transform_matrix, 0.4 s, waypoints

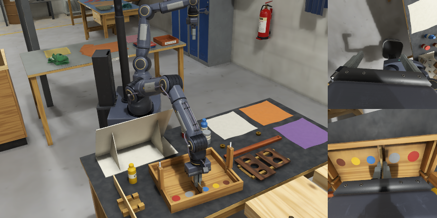R 351 -693 60, 0 0 -100, -93 -36 0, 5. L 408 272 482, 0 0 -100, 0 -100 0, 110. Base. Camera 242 -1803 1060, -2 88 -48, 100 0 -4
right matrix: 0.364 -0.931 -0.001 0.351 -0.931 -0.364 -0.003 -0.693 0.003 0.002 -1.000 0.060; gripper: 0.005
left matrix: 1.000 0.000 -0.002 0.408 0.000 -1.000 0.000 0.272 -0.002 0.000 -1.000 0.482; gripper: 0.110
base: 0.000 0.000 0.000

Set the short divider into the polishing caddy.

right matrix: 0.364 -0.931 0.000 0.352 -0.931 -0.364 -0.005 -0.694 0.004 0.002 -1.000 0.057; gripper: 0.000
left matrix: 1.000 0.000 -0.001 0.408 0.000 -1.000 0.000 0.272 -0.001 0.000 -1.000 0.482
